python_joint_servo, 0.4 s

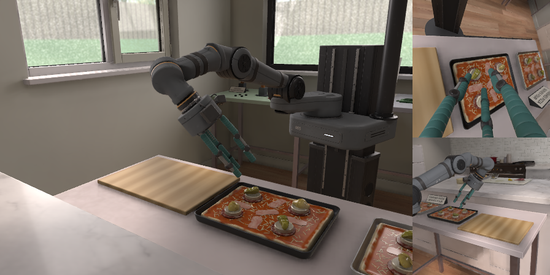R joints 16 -23 62 41 -21 131 -94, 570 132 113, -48 39 -79, -63 46 62, 50. Torso joints 759. Base. Camera 1102 749 421, -54 -79 -28, -82 57 -2
arm.servo_j([0.278, -0.399, 1.077, 0.721, -0.361, 2.292, -1.639])
arm.gripper.move(0.050)
torso.move(0.759)
base.move(0.000, 0.000, 0.000)

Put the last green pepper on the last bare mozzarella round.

arm.servo_j([0.387, -0.749, 0.833, 0.934, -0.304, 1.918, -1.216])
arm.gripper.move(0.105)
